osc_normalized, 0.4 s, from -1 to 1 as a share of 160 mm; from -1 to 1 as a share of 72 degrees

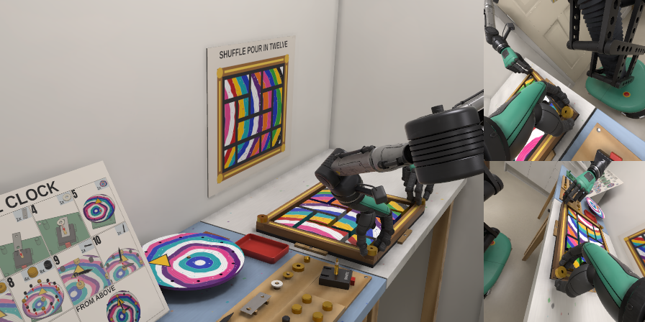R 370 -161 44, 2 2 -100, 30 95 3, 29, tips 15 24 125, 24 68 125, 7 69 125, -10 40 65, -22 40 58. L 376 182 45, -2 -2 -100, 39 92 -2, 31, tips 15 -24 125, 24 -69 125, 7 -70 125, -10 -41 65, -21 -39 59. Base. Camera 47 1185 574, 52 -79 -32, -83 -56 1

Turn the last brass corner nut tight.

[0.000, -0.003, -0.003, 0.000, 0.003, 0.467, 0.39, 0.000, 0.000, 0.000, 0.000, 0.000, 0.000, 0.000, 0.000, 0.000, 0.000, 0.000, 0.000, 0.006, -0.001, 0.006, -0.004, 0.000, -0.008, 0.007, -0.003, 0.464, 0.36, 0.000, 0.000, 0.000, 0.000, 0.000, 0.000, 0.000, 0.000, 0.000, 0.000, 0.006, 0.002, 0.000, 0.000, 0.000, 0.000, 0.000, 0.000]
